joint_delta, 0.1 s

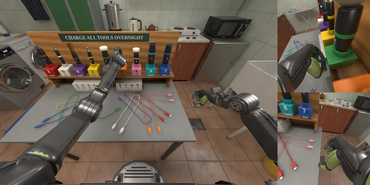R joints -1 57 8 121 57 -64 48, 455 -328 113, 17 43 -89, 96 -27 5, 17, tips 17 25 106, 17 69 107, 6 44 74, -10 40 66, -21 39 59. L joints 62 1 -28 58 -22 -108 113, 667 228 148, 44 8 -89, 14 -99 -2, 0, tips 15 -36 105, 18 -57 108, 6 -45 62, -10 -43 56, -22 -42 51. Torso joints 385. Base. Head 0 46. Camera 101 -1 555, 70 0 -72, 0 -100 0

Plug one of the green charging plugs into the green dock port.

R500500500500500500500499t500500499i500500500m500500500r500500500l500500500 L491511499528509502473500t506477484i506524482m500500500r500500499l500500500 B500500500 E499500
